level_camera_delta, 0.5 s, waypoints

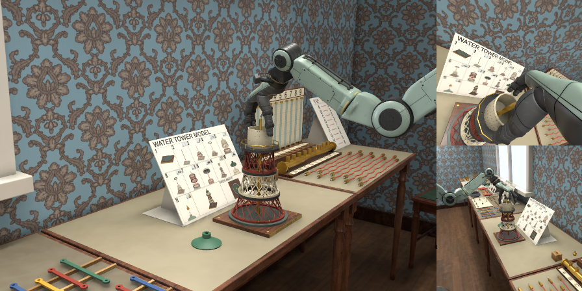R 138 270 1470, 3 100 3, -43 -2 90, 100, tips 20 -4 149, 31 115 150, 8 116 150, -13 49 79. Base. Camera 1348, 0 22 98, 100 -1 0

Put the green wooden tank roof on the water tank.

R486470491500500500463t500519500i500480500m500479500r500500499 B500500500
